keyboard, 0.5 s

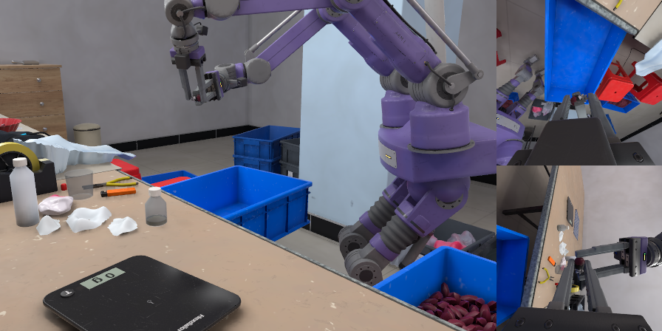R -136 121 1196, -28 19 -94, -19 -97 -14, 19. L -142 117 1186, 9 91 40, -93 -6 36, 34. Camera 333, 0 25 97, 100 0 0

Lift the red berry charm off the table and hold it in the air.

R> x10 L> z12
